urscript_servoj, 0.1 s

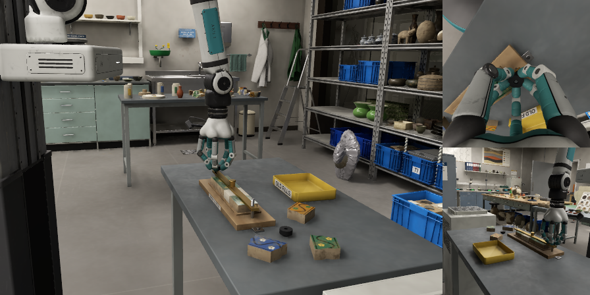R joints -24 52 116 1 12 14, 445 176 66, -1 0 -100, 99 15 -1, 24, tips 0 -20 146, 18 -6 146, 11 16 146, -12 17 146, -19 -6 146. Torso joints 852. Base. Camera 406 -988 397, 4 97 -23, 100 -4 2
servoj([-0.4240, 0.9042, 2.0277, 0.0225, 0.2158, 0.2507])
rq_move(217)
set_thumb([0.000, -0.020, 0.146])
set_index([0.018, -0.006, 0.146])
set_middle([0.011, 0.016, 0.146])
set_ring([-0.012, 0.017, 0.146])
set_little([-0.019, -0.006, 0.146])
set_torso([0.852])
set_base([0.000, 0.000, 0.0000])

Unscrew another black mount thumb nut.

servoj([-0.4257, 0.9026, 2.0255, 0.0005, 0.2216, -0.1877])
rq_move(241)
set_thumb([0.000, -0.008, 0.140])
set_index([0.001, 0.000, 0.136])
set_middle([0.002, 0.001, 0.137])
set_ring([-0.002, 0.003, 0.136])
set_little([-0.003, 0.000, 0.137])
set_base([0.000, 0.000, -0.0001])
